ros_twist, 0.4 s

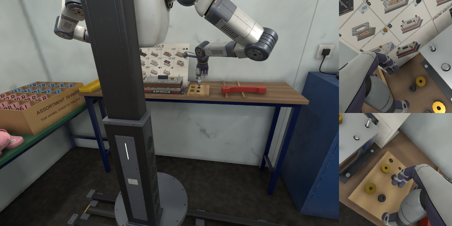R 404 -251 898, -14 -1 -99, 99 10 -14, 61, tips 15 9 124, 23 83 125, 6 87 125, -10 41 66, -21 39 60. L 473 204 923, -11 1 -99, -99 7 11, 64, tips 15 -7 124, 24 -86 125, 6 -86 125, -10 -40 66, -21 -39 59. Base. Camera -680 -310 1234, 87 21 -45, 21 -98 -5

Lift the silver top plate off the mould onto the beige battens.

right_twist: {linear: {x: 0.000, y: 0.000, z: 0.000}, angular: {x: 0.00, y: 0.00, z: 0.00}}
right_gripper: {position: 0.042}
right_thumb: {thumb_x: 0.000, thumb_y: 0.009, thumb_z: 0.000}
right_index: {index_x: 0.000, index_y: -0.011, index_z: 0.000}
right_middle: {middle_x: 0.000, middle_y: -0.021, middle_z: 0.000}
right_ring: {ring_x: 0.000, ring_y: 0.000, ring_z: 0.000}
right_little: {little_x: 0.000, little_y: 0.000, little_z: 0.000}
left_twist: {linear: {x: -0.008, y: -0.108, z: 0.081}, angular: {x: 0.02, y: -0.13, z: 0.07}}
left_gripper: {position: 0.032}
left_thumb: {thumb_x: 0.000, thumb_y: -0.033, thumb_z: 0.000}
left_index: {index_x: 0.000, index_y: 0.023, index_z: -0.001}
left_middle: {middle_x: 0.000, middle_y: 0.037, middle_z: 0.001}
left_ring: {ring_x: 0.000, ring_y: 0.000, ring_z: 0.000}
left_little: {little_x: 0.000, little_y: 0.000, little_z: 0.000}
cmd_vel: {linear: {x: 0.000, y: 0.000}, angular: {z: 0.000}}
